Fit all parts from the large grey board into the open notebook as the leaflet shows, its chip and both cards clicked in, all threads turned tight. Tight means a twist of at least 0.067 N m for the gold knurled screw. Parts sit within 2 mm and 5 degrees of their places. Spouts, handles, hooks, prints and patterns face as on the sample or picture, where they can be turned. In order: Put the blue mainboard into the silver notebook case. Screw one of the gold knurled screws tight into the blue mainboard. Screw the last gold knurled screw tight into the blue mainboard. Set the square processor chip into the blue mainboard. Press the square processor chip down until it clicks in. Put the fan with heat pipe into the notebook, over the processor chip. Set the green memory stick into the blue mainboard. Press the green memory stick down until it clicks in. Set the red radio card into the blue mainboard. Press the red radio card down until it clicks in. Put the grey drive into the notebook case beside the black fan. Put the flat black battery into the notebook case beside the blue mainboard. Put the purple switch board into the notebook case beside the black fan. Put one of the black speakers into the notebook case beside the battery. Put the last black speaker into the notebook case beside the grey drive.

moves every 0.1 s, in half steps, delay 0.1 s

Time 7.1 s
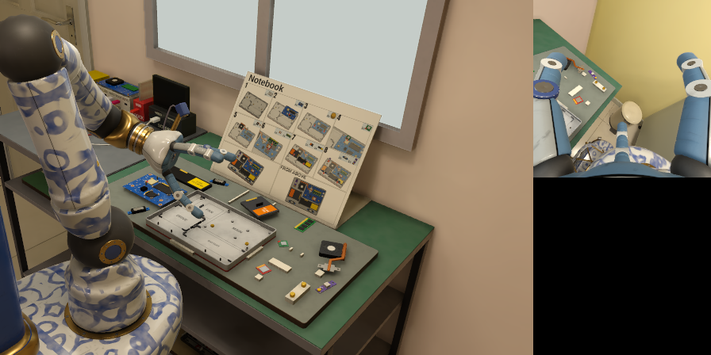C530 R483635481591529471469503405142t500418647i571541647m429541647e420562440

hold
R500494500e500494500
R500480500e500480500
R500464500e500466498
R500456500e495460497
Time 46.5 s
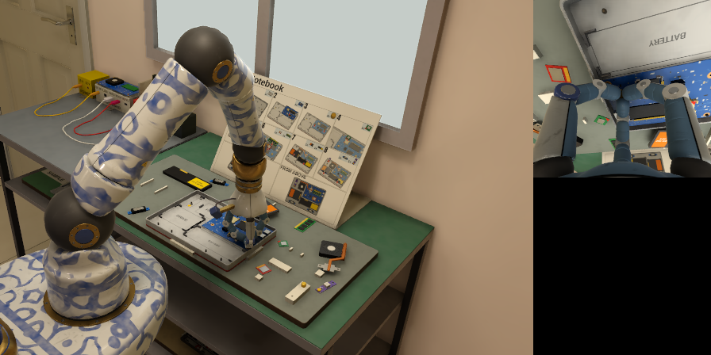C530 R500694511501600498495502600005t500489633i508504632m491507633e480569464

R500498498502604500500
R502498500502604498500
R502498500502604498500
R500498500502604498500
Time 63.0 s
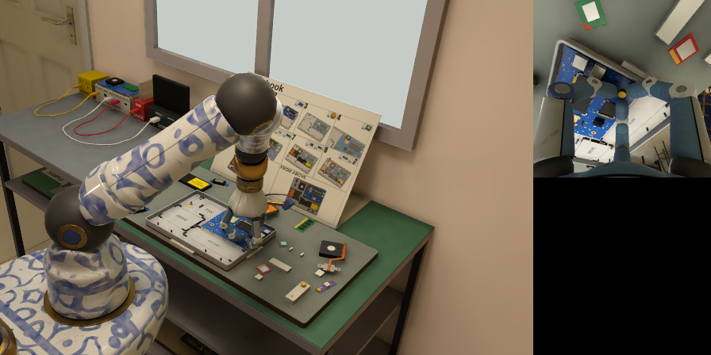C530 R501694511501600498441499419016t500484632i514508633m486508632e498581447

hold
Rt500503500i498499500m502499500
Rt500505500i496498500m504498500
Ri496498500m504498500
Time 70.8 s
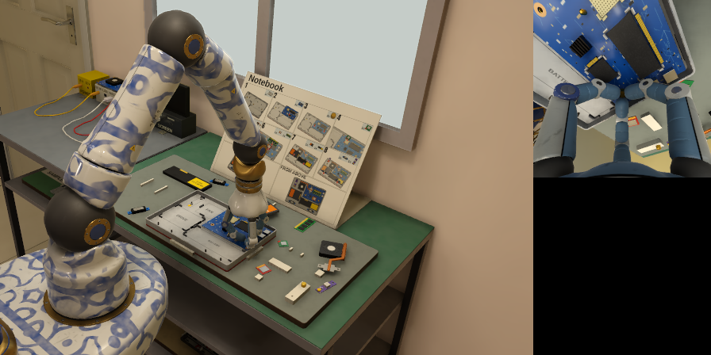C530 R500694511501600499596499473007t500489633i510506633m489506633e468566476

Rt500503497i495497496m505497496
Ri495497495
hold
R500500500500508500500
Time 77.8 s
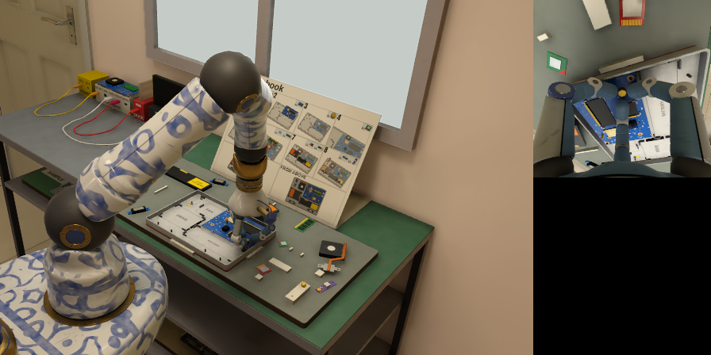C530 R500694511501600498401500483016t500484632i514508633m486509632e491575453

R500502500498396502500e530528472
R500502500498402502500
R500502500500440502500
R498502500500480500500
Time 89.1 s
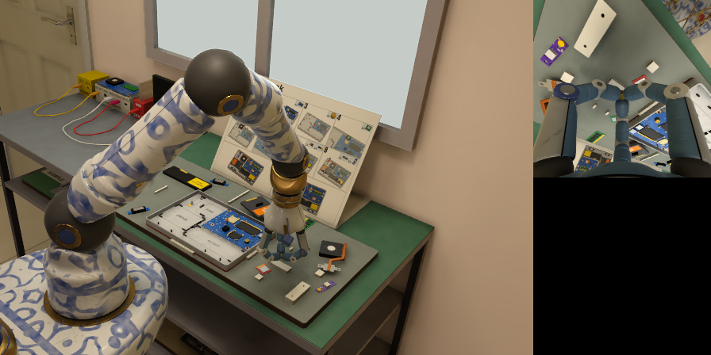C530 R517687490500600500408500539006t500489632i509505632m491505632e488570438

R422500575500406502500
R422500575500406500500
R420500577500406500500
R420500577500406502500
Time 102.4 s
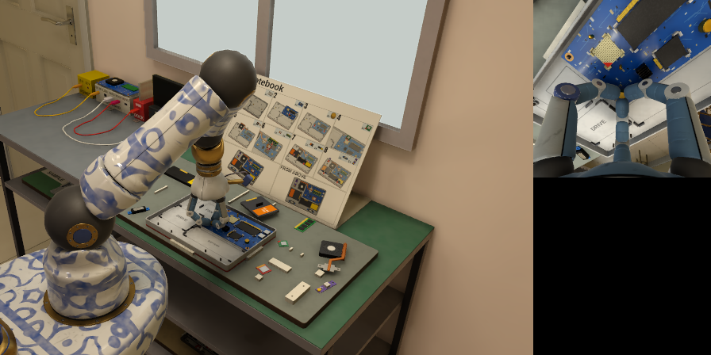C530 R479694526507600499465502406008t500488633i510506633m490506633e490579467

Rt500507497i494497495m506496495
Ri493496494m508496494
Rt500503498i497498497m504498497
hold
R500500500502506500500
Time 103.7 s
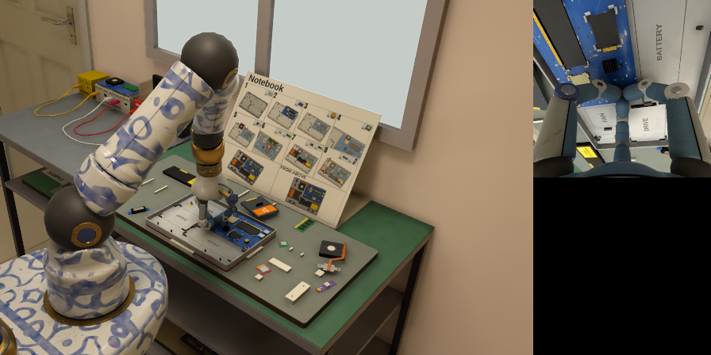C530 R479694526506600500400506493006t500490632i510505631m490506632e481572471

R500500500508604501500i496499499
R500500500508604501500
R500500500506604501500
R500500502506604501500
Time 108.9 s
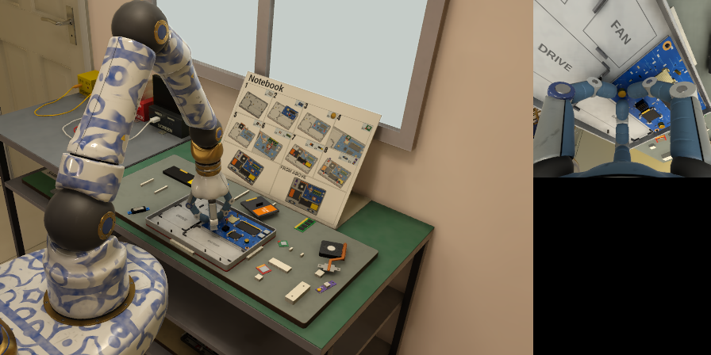C530 R478694527506600500597494476017t500484633i514508632m486508633e451565486

R502498500494396501500
R500500500494398501500
R500500500492396499500
R500500500492396499500
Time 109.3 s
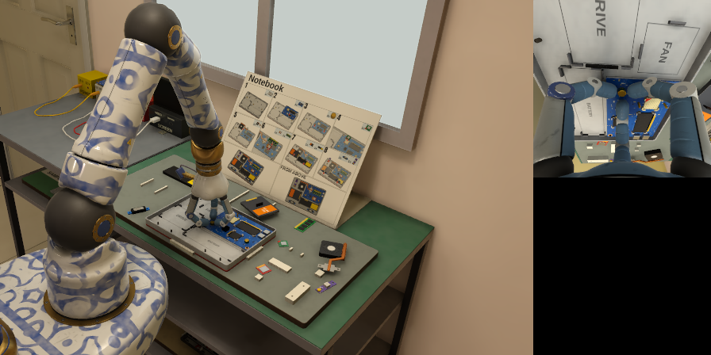C530 R478694527506600501584495553017t500484633i514508632m486508633e457565483

R500500500492396501500e535504482
R500500500492396499500
R500500500494396499500
R500500500494396501500
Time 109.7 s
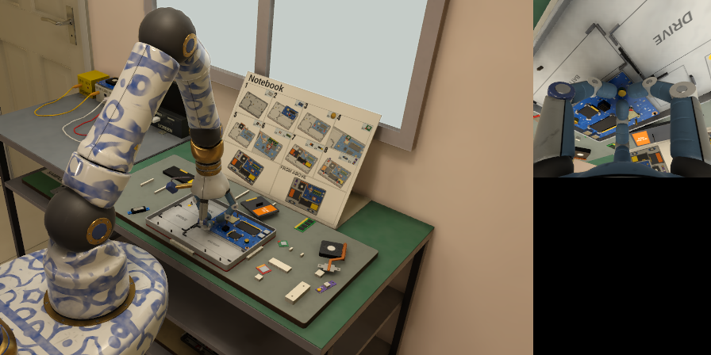C530 R478694527506600500520498598017t500484633i514508632m486508633e463566480

R502500498492396501500
R500500500492396499500
R498500500494398499500
R500500500494398499500
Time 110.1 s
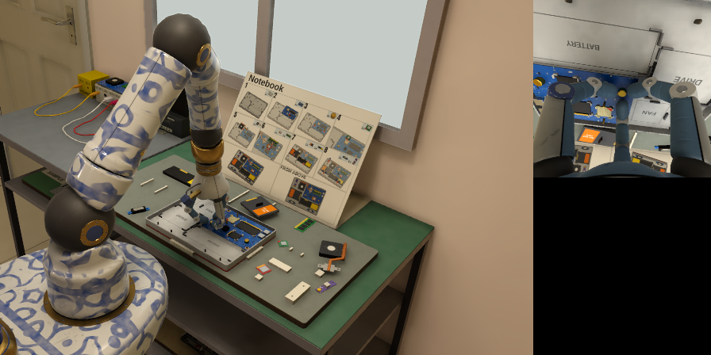C530 R478694527506600500443503582017t500484633i514508632m486508633e470568476

R500500500494396499500e537514481
R500500500492396499500
R502500500492396499500
R500500500494396501500
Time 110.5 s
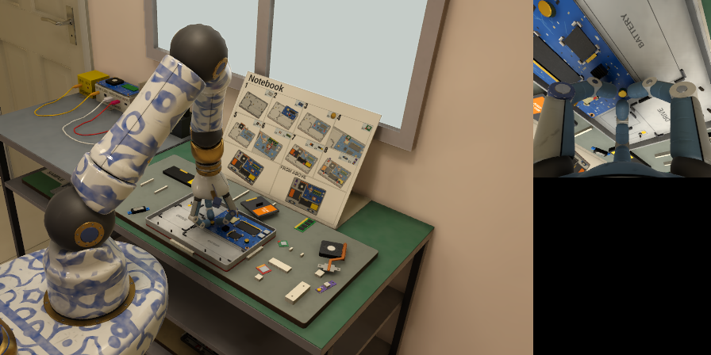C530 R479694527506600500401506516017t500484633i514508632m486508633e477570473

R500500500494396501500
R500502498494396499500
R498502500492396499500
R500502500492396499500
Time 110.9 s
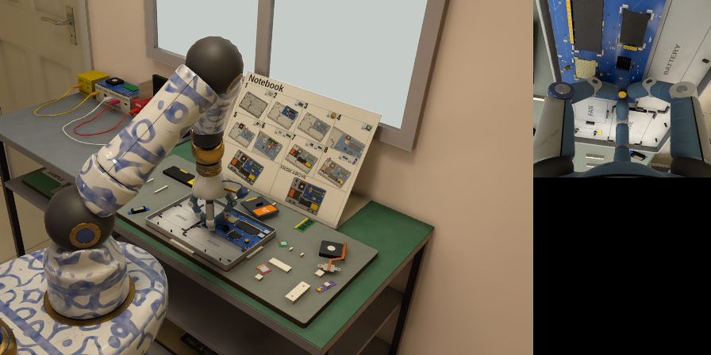C530 R479694526506600500420505440017t500484633i514508632m486508633e484574469

R500502500494404499500
R500502500498440500500
hold
R500500500500498500500
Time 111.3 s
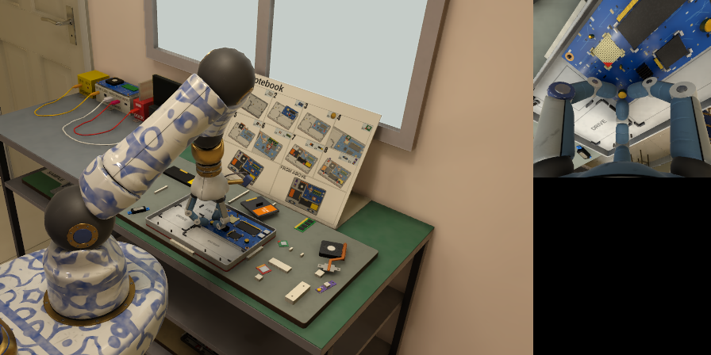C530 R479694527506600501465503406017t500484633i514508632m486508633e489578467

hold
Rt500503500i498499500m503498500
Rt500505500i496498500m505497500
Rt500505500
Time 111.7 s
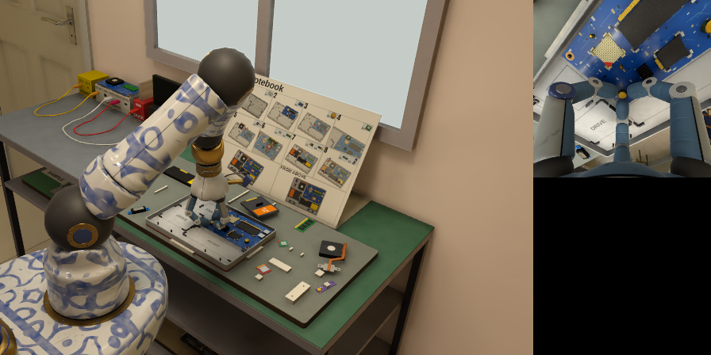C530 R479694527506600500465502406014t500485633i513508632m487508633e489578467

Rt500505500i496498500m505497500
Rt500505500i496498500m500499499
Rt500501499i499500499m502499498
Rt500507494i490494492m511493491
Rt500514487i482489482m520488481
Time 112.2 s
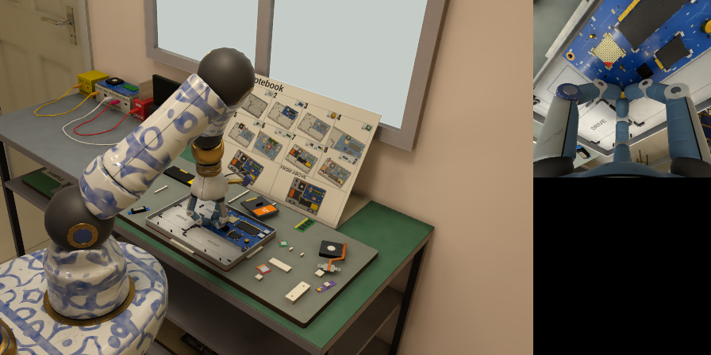C530 R479694527506600500465503406007t500490634i510506633m490506633e489578467

Rt500514489
Rt500513490i483490485m518489484
R500500498500508500500i482491485
R500500498502546500500e490494504
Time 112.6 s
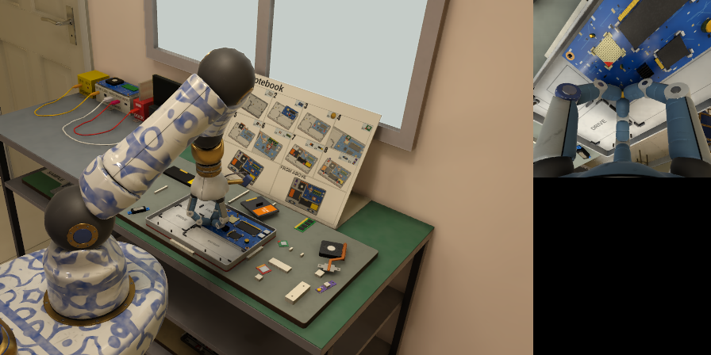C530 R479694527506600500465503406005t500490632i510505632m491506633e489578467

R500498498504588499500
R500498500506606499500t500514489i481490483m519488482
R498498500508610499500t500516487i479489480m521487479
R498498500508610499500t500517485i477488477m522485476
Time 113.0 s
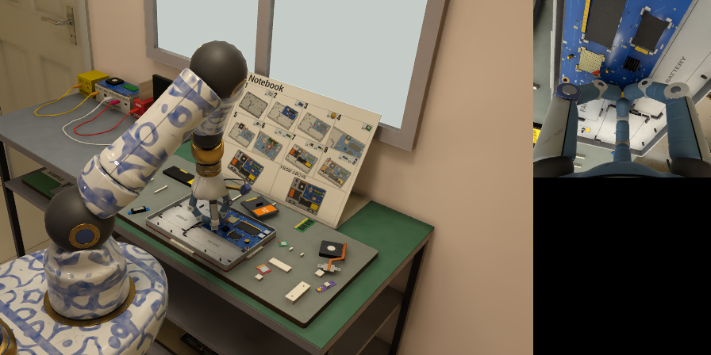C530 R479694526506600499421505439005t500490632i510505632m491506633e485575469

R500498498508610501500m523485476
R500498498508608501500t500518484i476488476m523485475
R500498500506608499500m523485474
R498498500506608499500
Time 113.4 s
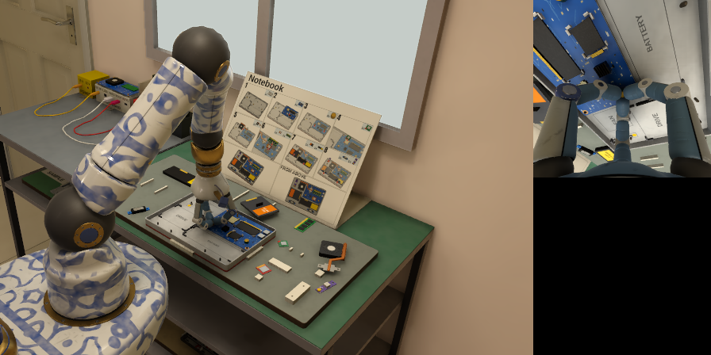C530 R479694526506600500402506519005t500490633i510505632m491506633e477571473

R498498500508608499500
R498498500508610499500
R498498500508610499500
R498498500508608499500e476492512
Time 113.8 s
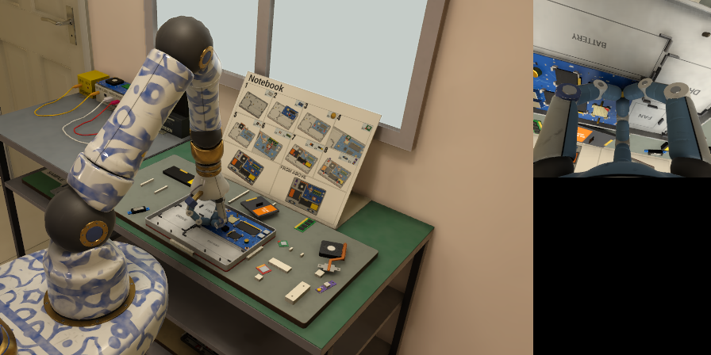C530 R478694526506600499449504586005t500490633i510505632m492506633e470568477

R500498500508608499500
R500498500510608498500
R498498500510608498500
R498498500508608501500
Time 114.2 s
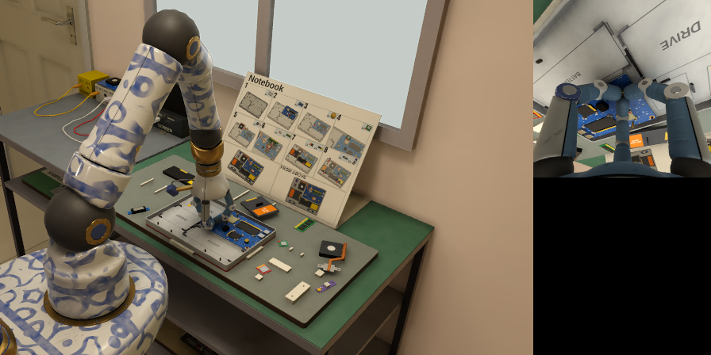C530 R478694526506600500530499595005t500490632i510505632m491506633e464567480

R500498500508608501500
R500498500508608499500
R500498500508608499500
R500498500508608499500
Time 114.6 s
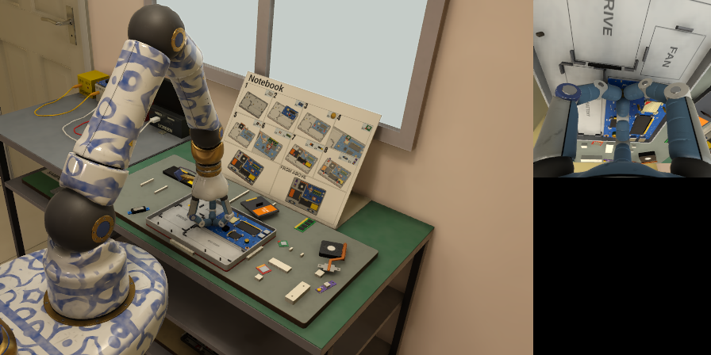C530 R478695526506600500591495541005t500491632i510505632m492506633e457566483

R500498500508608499500
R500498500508608499500
R500498500508608499500
R500498500508608499500
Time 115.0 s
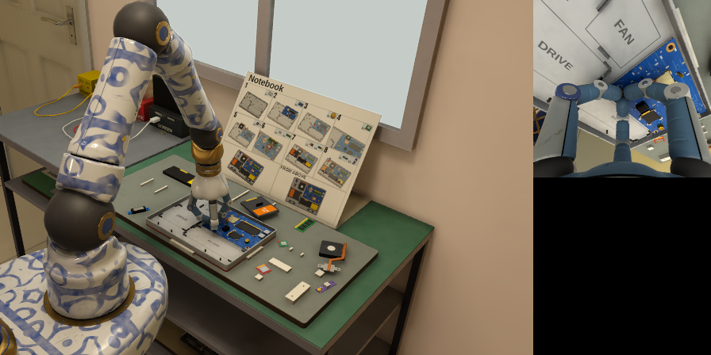C530 R478695527506600500591495459005t500490632i510505632m492506633e450566487

R500498500508608499500i475489475m523484474e471502511
R500498500508608499500
R500498500508608499500
R498498500508608499500
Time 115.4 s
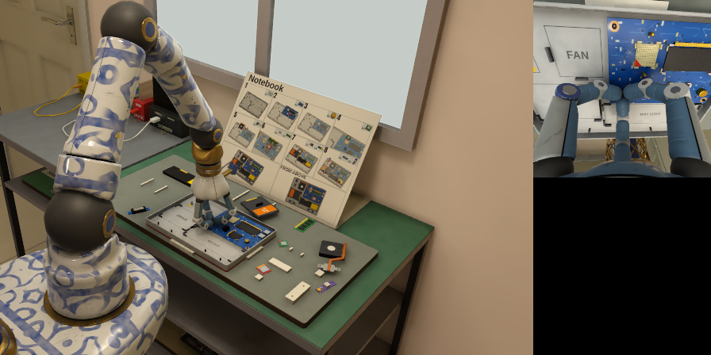C530 R478695527506600500531498405005t500490632i510505632m491506633e444567490

R498498498508602499500
R500498498506574499500
R500498500502544500500
R500498500500520498500
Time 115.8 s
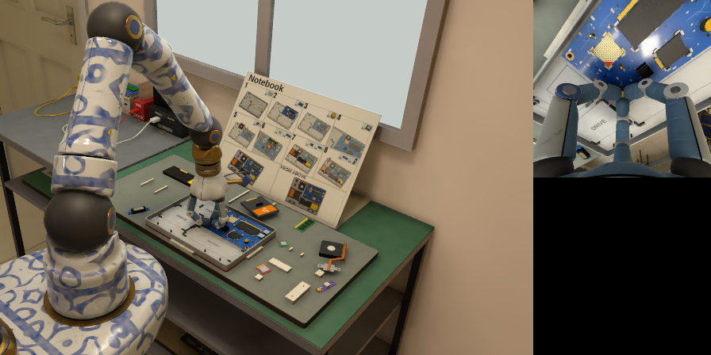C530 R478695527506600500460503409005t500490633i510505632m491506633e438568493

Rt500515487i478491480m520486479
Rt500513490i481493484m517487483
hold
Rt500513489
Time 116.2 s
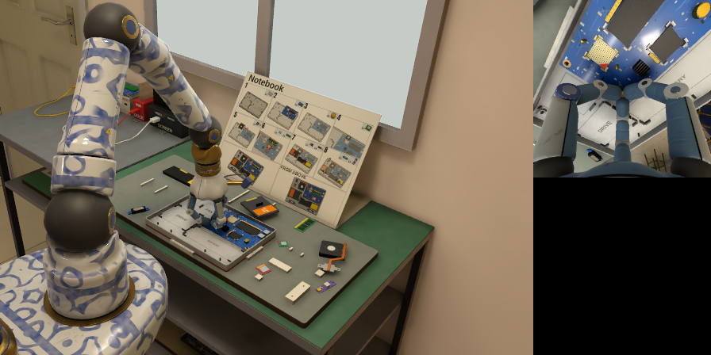C530 R478695527506600500452503412005t500490633i510505632m491506633e436569494

hold
R500496498
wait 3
Rt500507495i489496492m509493492
Rt500499500i499500500m501500500
Ri501500500m499500500
Rt500498500i502501500m498501500
Rt500497500i503502500
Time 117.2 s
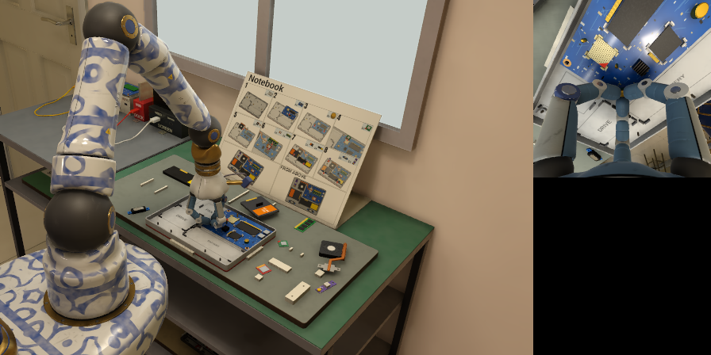C530 R478694526506600500452503412006t500489633i510505632m491506633e436569493

Rt500495500i505503500m495503500
Ri503502500
Ri501501500m497501500
hold
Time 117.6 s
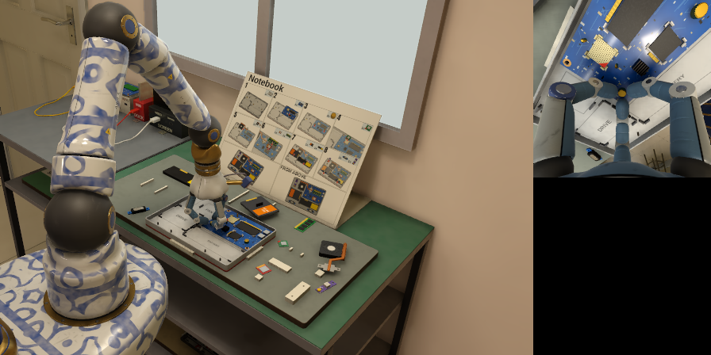C530 R478694526506600500452503412016t500484633i514508632m486508633e436569493

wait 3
R500498500498478500500
R500498500496436501500
R502498500494406501500
R502496500492398501500
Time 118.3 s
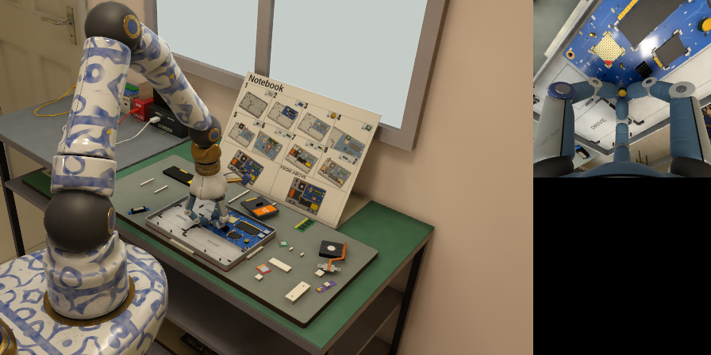C530 R478694527506600500473501404016t500484633i514508632m486508633e438568492

R500496500492396501500
R500498500492396501500
R500500500494396501500
R500500500494396501500
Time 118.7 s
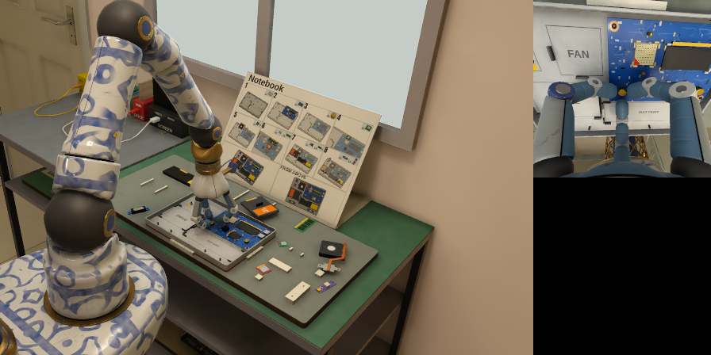C530 R478694526506600499550496414016t500484633i514508632m486508633e444566489

R500500500492398499500
R500500500492396499500
R500500500492396501500
R502500500492396501500
